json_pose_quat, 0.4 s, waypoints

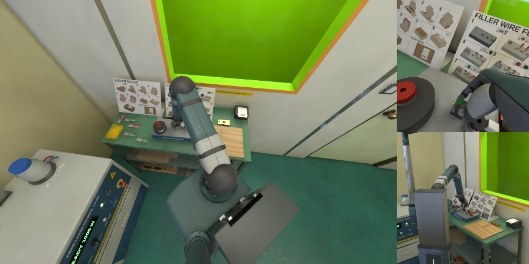R 657 -72 959, 19 36 -91, 75 -65 -9, 4, tips 15 33 124, 16 59 126, 6 44 64. Base. Head -35 56. Camera -2 132 1797, 46 -32 -83, -57 -82 0
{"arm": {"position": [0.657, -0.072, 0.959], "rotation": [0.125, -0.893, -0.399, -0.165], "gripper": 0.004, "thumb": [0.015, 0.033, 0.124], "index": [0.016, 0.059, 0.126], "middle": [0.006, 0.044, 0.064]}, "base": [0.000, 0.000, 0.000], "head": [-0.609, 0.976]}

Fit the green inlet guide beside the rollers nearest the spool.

{"arm": {"position": [0.657, -0.075, 0.945], "rotation": [0.125, -0.895, -0.395, -0.165], "gripper": 0.000, "thumb": [0.016, 0.039, 0.122], "index": [0.017, 0.053, 0.123]}}
